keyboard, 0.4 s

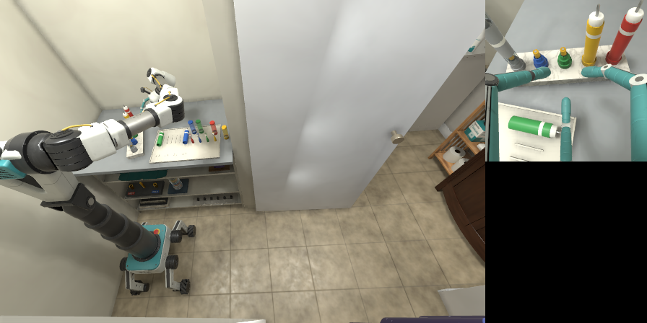R -683 855 994, -71 67 -22, 14 43 89, 52, tips 0 -33 199, 28 16 199, -28 16 199. Base. Camera 998, -8 81 59, 100 9 0

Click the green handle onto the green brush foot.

> d28 f4 s26 k7 e17 l21
